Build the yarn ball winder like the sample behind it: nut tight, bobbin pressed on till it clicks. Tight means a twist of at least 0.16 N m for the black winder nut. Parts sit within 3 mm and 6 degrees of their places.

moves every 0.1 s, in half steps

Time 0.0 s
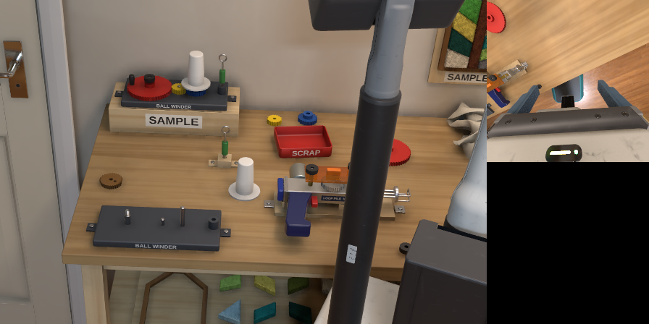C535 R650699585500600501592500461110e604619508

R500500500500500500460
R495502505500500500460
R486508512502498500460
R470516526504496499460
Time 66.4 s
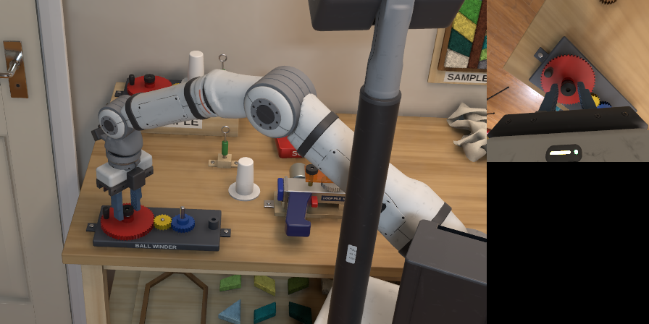C535 R449765583500600500560500580036e520669537

R500498500500390502500
R502500500500390500500
R502502500500388500500
R500500500500388500500
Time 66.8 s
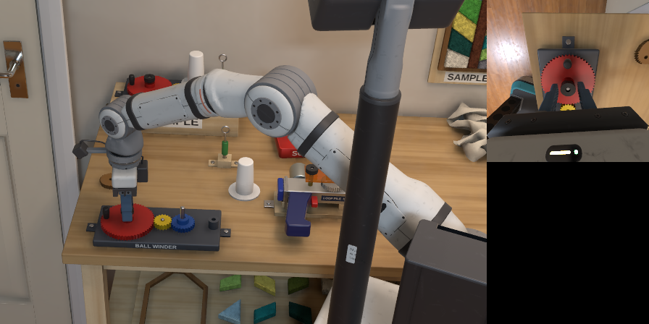C535 R449765583500600500481500598036e520669537

R500498500500388500500
R500500500500388500500
R500500500498388500500
R500500500498388500500
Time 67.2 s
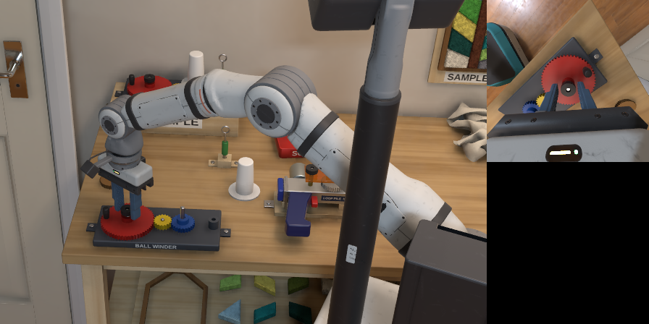C535 R449765583500600500414500551036e520669537

R500500500500388500500
R500498500500388502500
R500498500500388502500
R500500500500388500500
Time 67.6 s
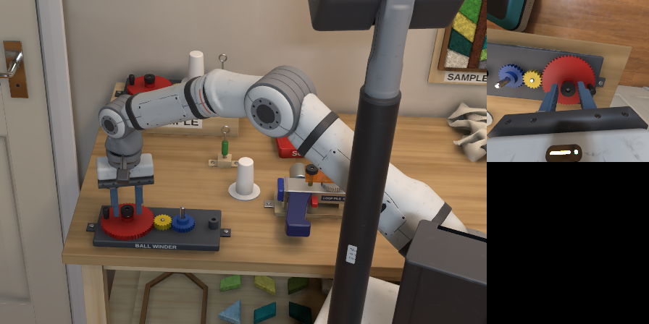C535 R449765583500600500404500471036e520669537

R500500500500396500500
R500500500500434500500
hold
hold
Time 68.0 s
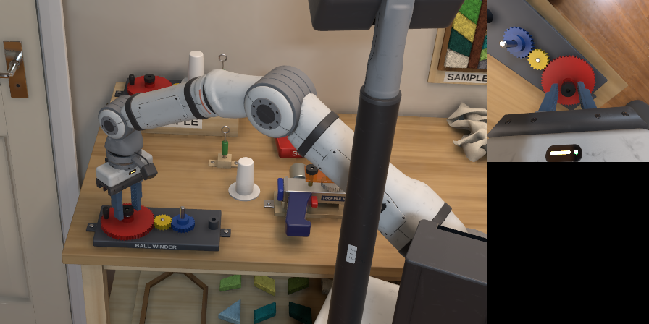C535 R449765583500600501430501428036e520669537

R500500500498500500464
hold
hold
hold
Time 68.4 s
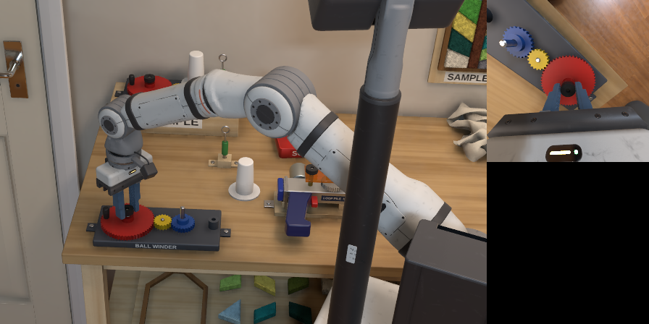C535 R449765583500600500431500428026e520669537

hold
hold
R500498500502508500500
R500498500502548500500
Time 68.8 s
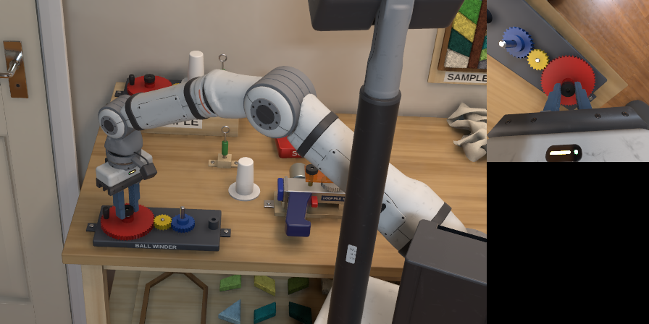C535 R449765583500600500429500430025e520669537

R500498500500588500500
R500498500500608500500
R500498500502612498500
R502498500502612498500
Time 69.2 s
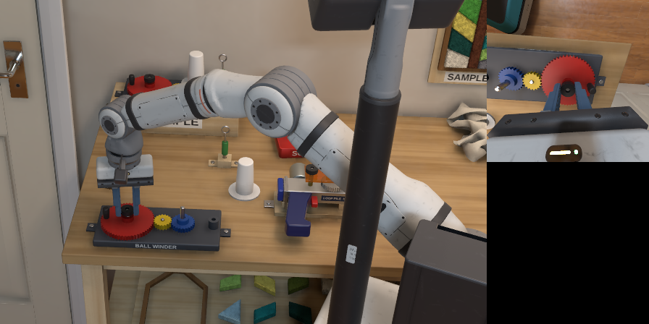C535 R449765583500600500400500496025e520669537

R502498500500612498500
R502498500500612498500
R502498500500612498500
R502498500500612498500
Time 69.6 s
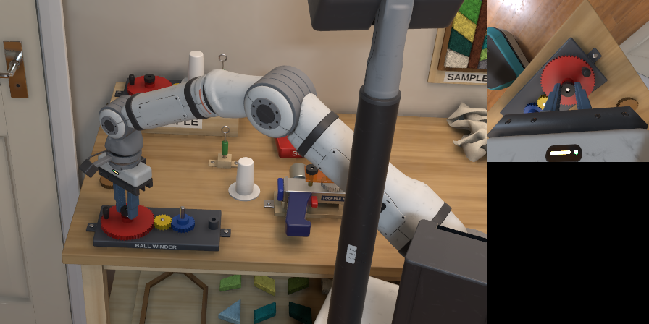C535 R449765583500600500430500571025e520669537

R502498500500612498500
R502498498500612498500
R502498498500612498500
R502498498500612498500
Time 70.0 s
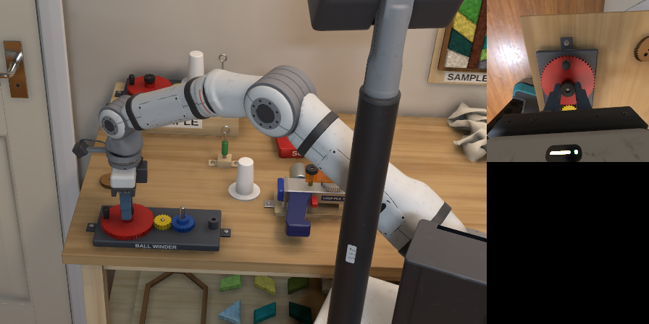C535 R449765583500600500506500600025e520669537

R502498498500612498500
R502498498500612500500
R502498498500612500500
R502498498500612500500
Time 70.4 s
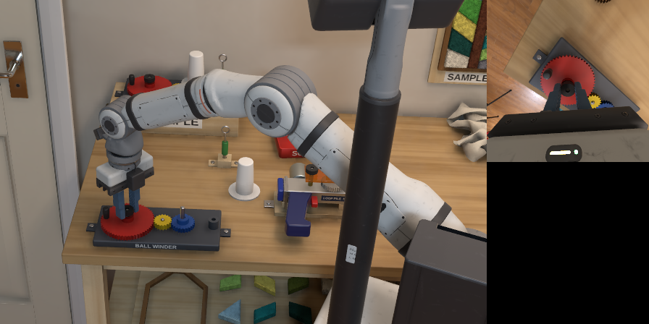C535 R449765583500600500578500562025e520669537

R500500498500612498500
R500500500500612498500
R502500500500612500500
R502500500500612498500
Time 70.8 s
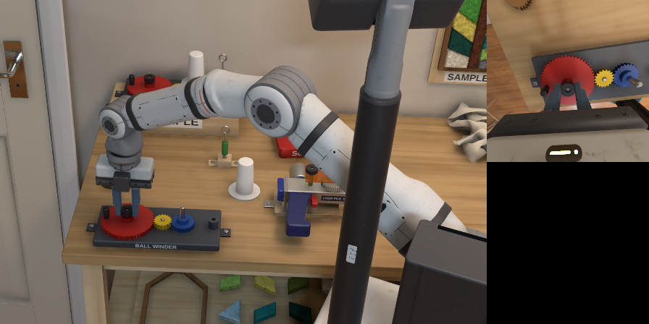C535 R449765583499600500599501483024e520669537

R502500500500612498500
R502500500502612498500
R502500498500612498500
R502500498500612498500
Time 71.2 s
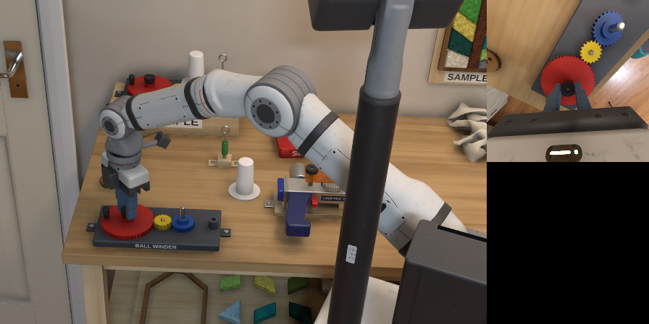C535 R449765583499600500554500416024e520669537

R502500498500612498500
R502500498500612498500
R502500498500604498500
R502500498500564498500
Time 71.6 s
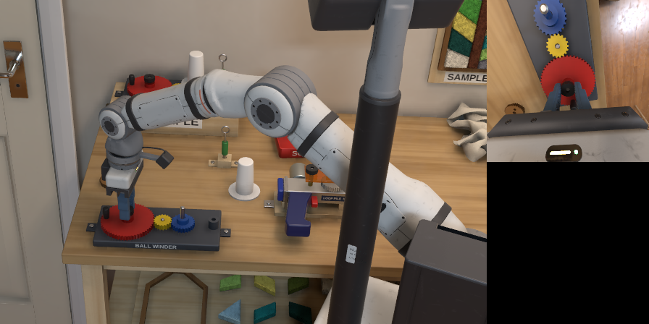C535 R449765583499600500475500403024e520669537

R502500498500524498500
hold
hold
R502500498498498498512
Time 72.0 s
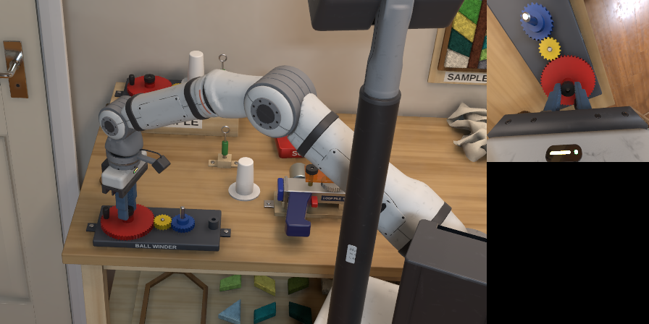C535 R449765583500600500465500406024e520669537

hold
hold
R500498500500500500500
R500498500500492500500
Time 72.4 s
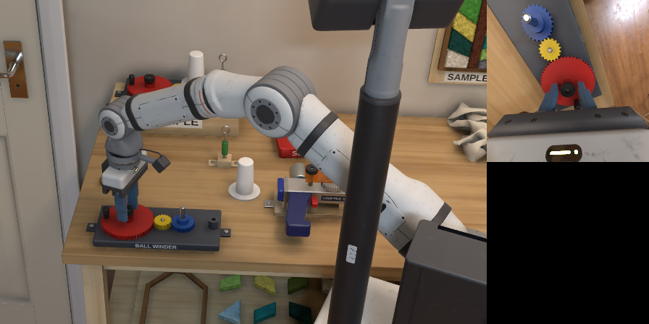C535 R449765583500600500465500406036e520669537

R500498500500456500500
R500500500500418500500
R500500500500402502500
R500500500500398502500
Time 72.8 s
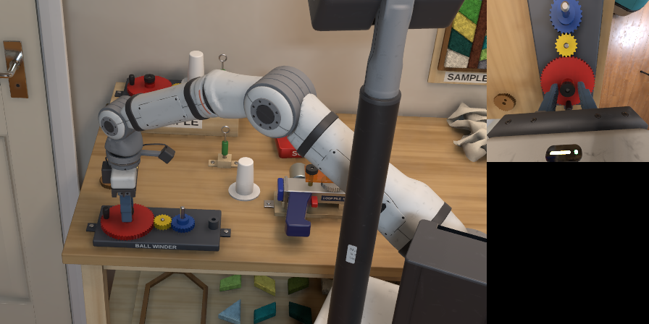C535 R449765583500600500515500401036e520669537

R500500500500396500500
R500500500498396500500
R500500500498398500500
R500500500500398500500
